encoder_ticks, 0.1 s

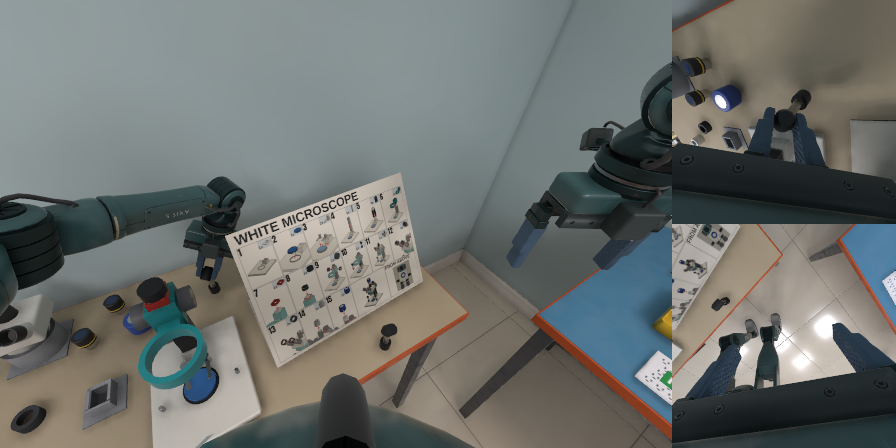R joints 84 69 -66 120 -82 107 -128, 369 -297 330, 0 1 -100, 0 -100 -1, 110. L joints 78 32 -101 64 -103 93 41, 516 314 99, -22 37 -90, 6 -92 -40, 23. Torso joints 456. Base. Camera 113 2 611, 75 2 -66, 2 -100 0
3008,2834,1299,3419,1118,3264,594,110,2935,2410,897,2778,880,3112,2516,23,456,0,0,2048

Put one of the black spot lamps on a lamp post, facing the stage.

3008,2835,1299,3419,1118,3264,594,110,2996,2447,909,2861,888,3163,2487,0,456,0,0,2048
